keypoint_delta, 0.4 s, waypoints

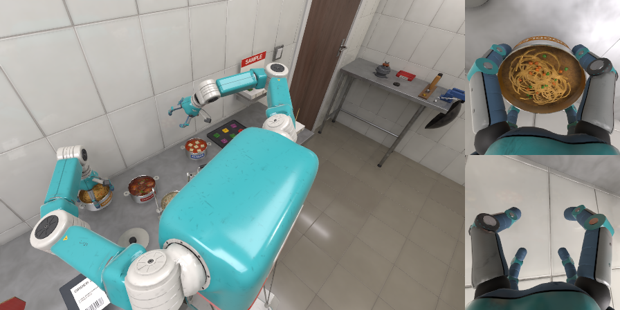R -190 626 861, -62 74 27, -76 -48 -43, 78, tips 0 -46 123, 46 0 123, 0 46 123, -46 0 123. L -490 799 554, -1 100 2, 48 2 -88, 104, tips 0 58 125, 59 0 124, 0 -59 124, -57 0 124. Base. Camera 863, 4 70 71, 100 -6 0

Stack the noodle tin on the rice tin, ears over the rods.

R500500500504502502497498498t500500500i500500500m500500500r499500500 L540429507484499509519500493t500487501i474500500m500525501r523500500 B500500500
